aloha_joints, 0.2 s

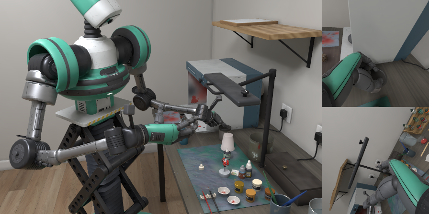R joints 10 32 -8 112 -75 50 -134, 451 -75 367, -19 97 16, 94 23 -26, 96, tips 15 -12 123, 21 106 124, 4 106 125, -13 107 122, -28 104 102. L joints -7 15 3 103 -41 -93 148, 369 479 84, 52 50 -69, 70 -71 1, 12, tips 19 -27 124, 17 -64 125, 6 -44 74, -10 -40 66, -21 -39 59. Torso joints 328. Camera 890 -748 708, -56 74 -37, 81 59 -4
[-0.118, 0.258, 0.050, 1.796, -0.710, -1.626, 2.586, 0.12, 0.019, -0.027, 0.124, 0.017, -0.064, 0.125, 0.006, -0.044, 0.074, -0.010, -0.040, 0.066, -0.021, -0.039, 0.059, 0.173, 0.566, -0.148, 1.951, -1.316, 0.878, -2.331, 1.00, 0.015, -0.012, 0.123, 0.021, 0.106, 0.124, 0.004, 0.106, 0.125, -0.013, 0.107, 0.122, -0.028, 0.104, 0.102, 0.328]

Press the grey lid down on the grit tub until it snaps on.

[-0.121, 0.250, 0.047, 1.768, -0.703, -1.611, 2.598, 0.16, 0.014, -0.026, 0.124, 0.015, -0.069, 0.126, 0.006, -0.044, 0.074, -0.010, -0.040, 0.065, -0.021, -0.039, 0.059, 0.181, 0.564, -0.155, 1.947, -1.322, 0.876, -2.325, 1.00, 0.015, -0.012, 0.123, 0.021, 0.106, 0.124, 0.004, 0.106, 0.125, -0.013, 0.107, 0.122, -0.028, 0.104, 0.102, 0.327]
